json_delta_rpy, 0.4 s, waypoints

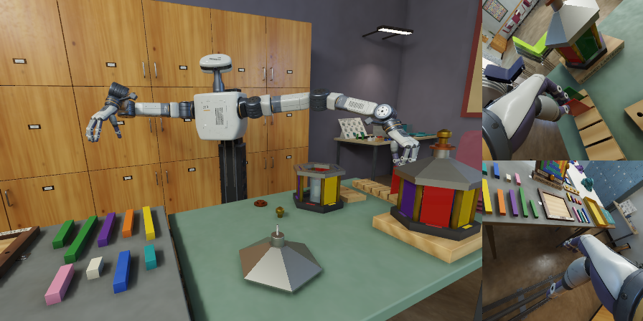R 601 -270 283, 0 0 -100, 100 0 0, 96, tips 15 -12 123, 21 106 124, 4 106 125, -13 107 122, -28 104 102. L 296 878 146, 0 0 -100, -81 -58 0, 0, tips 15 -38 124, 24 -52 126, 7 -53 125, -10 -40 64, -21 -39 58. Base. Camera 1306 611 368, -91 -35 -21, -35 93 -4

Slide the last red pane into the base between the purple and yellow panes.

{"right": {"position": {"x": -0.1, "y": -0.2, "z": 0.0}}, "left": {"position": {"x": -0.5, "y": 0.1, "z": 9.5}, "grip": 0.01, "thumb": {"thumb_x": 1.9, "thumb_y": -14.8, "thumb_z": -5.5}, "index": {"index_x": -2.3, "index_y": 8.4, "index_z": -3.4}, "middle": {"middle_x": -0.8, "middle_y": 4.9, "middle_z": -2.4}, "ring": {"ring_x": 0.0, "ring_y": 0.0, "ring_z": -4.3}, "little": {"little_x": 0.8, "little_y": -0.9, "little_z": -3.8}}, "base": {"forward": 0.0, "left": 0.1, "turn_left": 0.0}}
